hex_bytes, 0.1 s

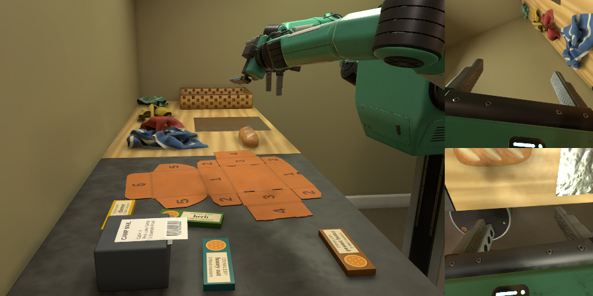R 199 193 1460, 0 100 0, -20 0 98, 110. L 60 67 1132, -44 17 88, -39 85 -35, 110. Base. Camera 382, 0 28 96, 100 0 0

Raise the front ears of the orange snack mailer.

8008008008008008000007669537786AF73261C000800800800
